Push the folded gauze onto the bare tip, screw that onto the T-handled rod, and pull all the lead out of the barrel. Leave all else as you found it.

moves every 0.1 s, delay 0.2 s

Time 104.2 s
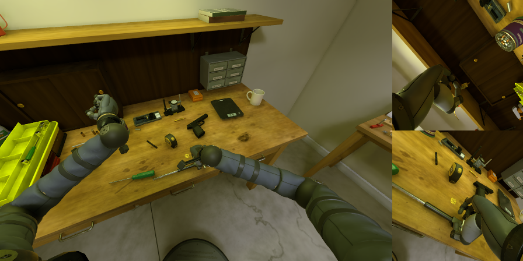C546 R494645334500600500465500594012t517528606i518566607m507544574r490540566l478539559e577608287 L403576354405500530470500405000t518463606i519449608m507455563r489457556l478459551e386601269 E503546

R452506482e455506502
R462510485e465504500
R473512490
R483513493
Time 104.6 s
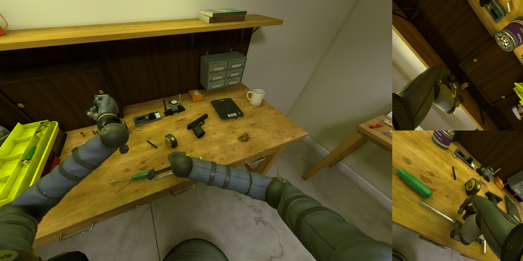C546 R474647327500600500465500594012t517528606i518566607m507544574r490540566l478539559e562610288 L403576354405500530470500405000t518463606i519449608m507455563r489457556l478459551e386601269 E503546

R492513496
R498510498
R499505500
R500502501
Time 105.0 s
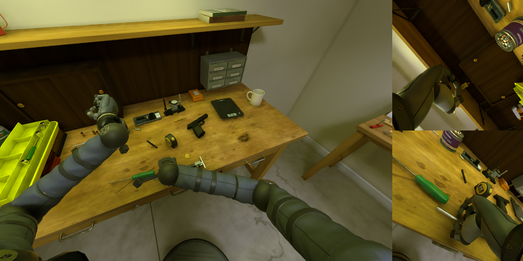C546 R466653324500600500465500594012t517528606i518566607m507544574r490540566l478539559e554613286 L403576354405500530470500405000t518463606i519449608m507455563r489457556l478459551e386601269 E503546

R500501500
hold
hold
Rt500504500i500496500
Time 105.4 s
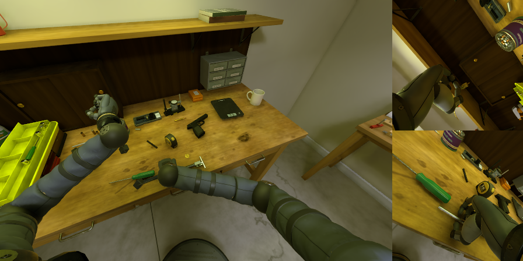C546 R465654324500600500465500594012t517528606i518566607m507544574r490540566l478539559e554613286 L403576354405500530470500405000t518463606i519449608m507455563r489457556l478459551e386601269 E503546

Rt500505500
R500501500i500496500
Ri500496500
Rt500501500i500496501
R501502500t500502500i500496500
